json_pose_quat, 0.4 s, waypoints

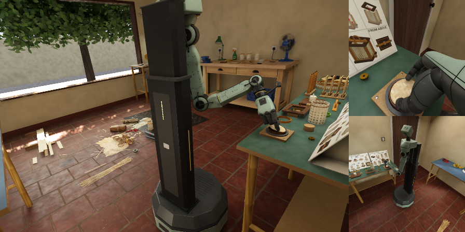R 154 -503 55, 12 -45 -88, -97 -26 0, 34, tips 20 19 149, 20 92 150, 8 53 80, -14 49 71. Base. Camera -828 -713 499, 67 64 -37, 67 -74 -8
{"arm": {"position": [0.154, -0.503, 0.055], "rotation": [0.148, 0.771, -0.590, 0.190], "gripper": 0.034, "thumb": [0.020, 0.019, 0.149], "index": [0.020, 0.092, 0.150], "middle": [0.008, 0.053, 0.080], "ring": [-0.014, 0.049, 0.071]}, "base": [0.000, 0.000, 0.000]}

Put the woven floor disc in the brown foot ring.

{"arm": {"position": [0.154, -0.503, 0.052], "rotation": [0.149, 0.770, -0.590, 0.192], "gripper": 0.019, "thumb": [0.020, 0.023, 0.148], "index": [0.020, 0.088, 0.150], "ring": [-0.014, 0.050, 0.072]}, "base": [0.000, 0.000, -0.001]}
